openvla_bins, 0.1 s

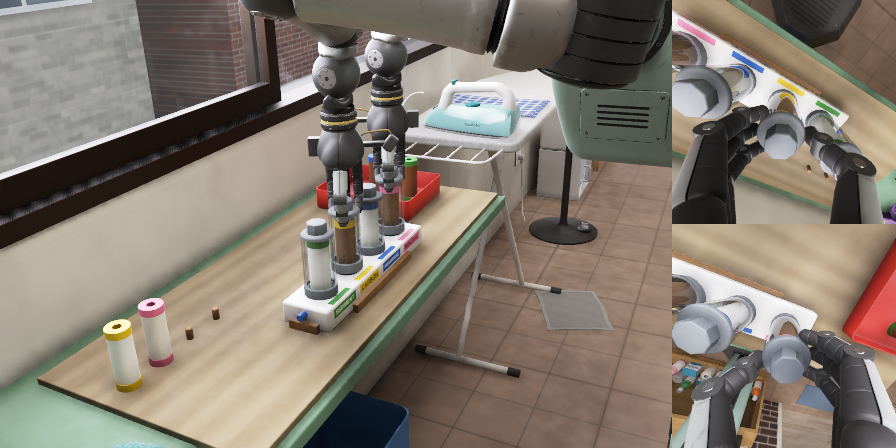R 103 -89 1300, 6 91 40, 9 -41 91, 47, tips 0 -30 144, 23 25 146, 0 35 147, -23 25 145. L 14 -24 1158, 6 92 40, -8 40 -91, 48, tips 0 30 144, 23 -26 146, 0 -36 147, -23 -27 146. Base. Camera 1424, -6 -92 -39

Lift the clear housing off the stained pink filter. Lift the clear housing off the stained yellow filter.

128 127 128 127 117 124 66 128 128 128 128 128 128 128 128 128 128 128 128 128 127 128 128 118 123 67 128 128 128 128 128 128 128 128 128 128 128 128 128 128 128
